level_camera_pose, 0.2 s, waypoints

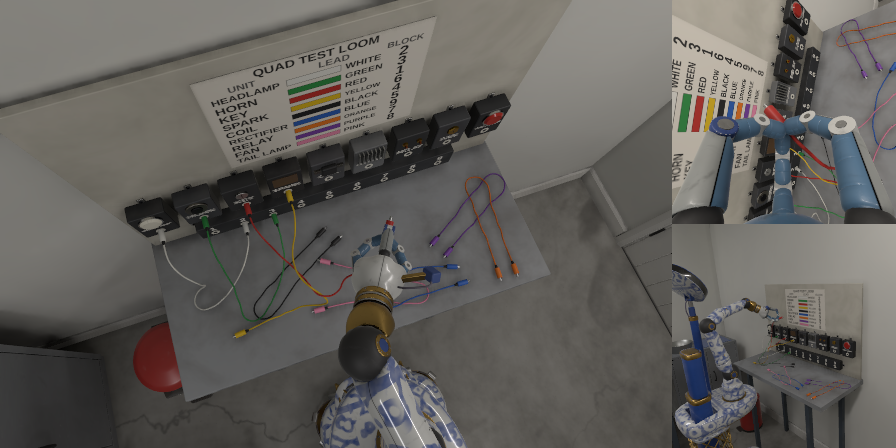R 89 788 240, 20 52 83, -12 85 -51, 0, tips 0 -6 130, 8 4 134, -9 3 134. Base. Camera 1225, 0 95 32, 100 0 0
R522697310520552583488585449000t500500500i500500500m500500500 B500500500

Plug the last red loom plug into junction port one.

R522697310520552583488585449014t500514489i475487475m525488475
